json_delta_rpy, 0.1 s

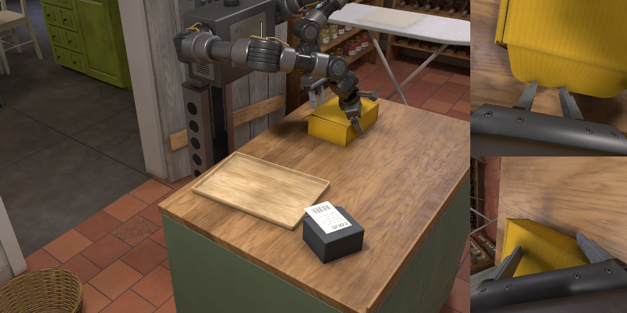R 615 34 69, 5 56 -83, 49 -74 -47, 106. L 420 68 55, 27 0 -96, -1 -100 0, 44. Base. Camera 1314 -1429 920, -56 63 -54, 76 65 -4

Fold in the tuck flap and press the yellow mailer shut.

{"right": {"grip": 0.96}, "left": {"position": {"x": 0.0, "y": 0.4, "z": -2.2}}}
